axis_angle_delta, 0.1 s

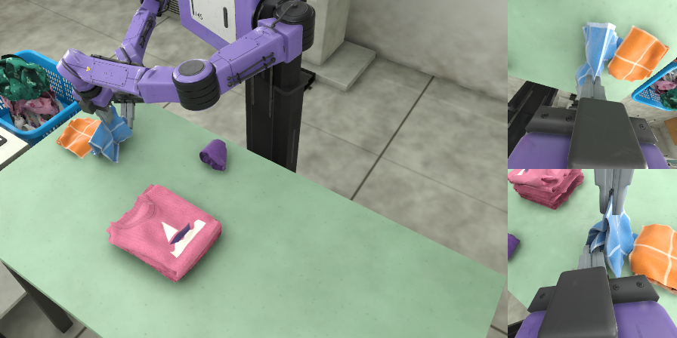R 409 -85 857, 56 64 -53, 76 -66 0, 5. L 463 -82 924, -18 -10 -98, 46 -89 0, 3. Base. Camera 802 919 1835, -43 -48 -76, -74 67 0

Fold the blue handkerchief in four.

right position: 0.0 0.1 -0.1; rotation: -0.76 0.65 0.05 0.3; gripper: 0.4
left position: 0.0 0.0 0.0; gripper: 0.2
base: 0.0 0.0 0.0
